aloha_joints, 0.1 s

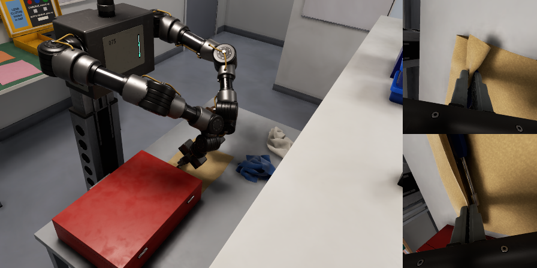R joints 83 -11 -132 55 -65 49 67, 445 -32 45, -57 1 -82, 82 -1 -58, 2. L joints 83 4 -125 67 -72 38 60, 439 129 45, -58 1 -82, 82 -1 -58, 8. Torso joints 795. Base. Camera 1002 -835 941, -40 69 -60, 83 55 7
[1.453, 0.067, -2.179, 1.171, -1.250, 0.672, 1.047, 0.08, 1.456, -0.189, -2.302, 0.964, -1.136, 0.862, 1.172, 0.02, 0.795, 0.000, 0.000, 0.000]

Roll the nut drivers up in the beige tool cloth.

[1.451, 0.050, -2.195, 1.135, -1.252, 0.691, 1.025, 0.06, 1.453, -0.197, -2.316, 0.938, -1.135, 0.882, 1.165, 0.00, 0.795, 0.000, 0.000, -0.001]
